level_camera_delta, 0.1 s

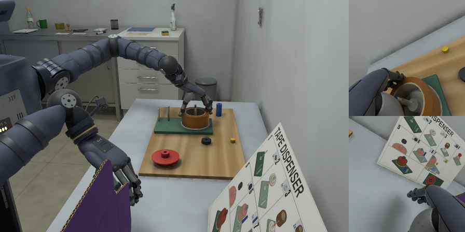R -139 438 590, 0 100 0, 90 0 -43, 96, tips 15 -12 123, 21 106 124, 4 106 125, -13 107 122, -28 104 102. L 81 476 1128, 0 100 0, -97 0 -22, 96, tips 15 14 122, 21 -108 123, 4 -107 125, -12 -102 122, -28 -100 104. Base. Camera 556, 0 40 92, 100 1 0

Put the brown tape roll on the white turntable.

R500500500 L500501500500500500500t500501499i500499499m500498499r500498500l500498499 B500500500
